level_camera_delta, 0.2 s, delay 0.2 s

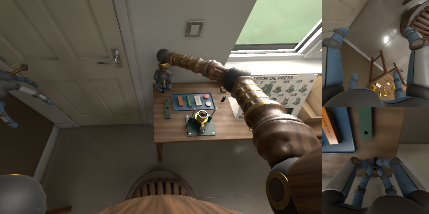R 18 803 676, 0 100 0, -74 0 68, 14, tips 0 -17 178, 17 0 179, 0 17 179, -17 0 179. L -629 539 362, 0 100 0, 100 0 5, 195, tips 0 110 179, 110 0 179, 0 -110 179, -110 0 179. Base. Camera 854, 0 84 54, 100 0 0

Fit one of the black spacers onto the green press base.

R504468494500500500486t500507496i489500494m500490495r511500494 L500500500500500500500 B500500500
